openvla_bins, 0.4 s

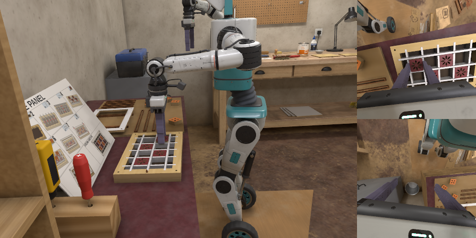R 71 -436 1637, 5 94 35, -23 35 -91, 128. L -61 67 994, 5 93 35, -3 36 -93, 43. Base. Camera 450, -5 -94 -35

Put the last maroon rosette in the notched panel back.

128 128 128 128 128 128 255 127 127 128 128 128 128 113 128 128 128
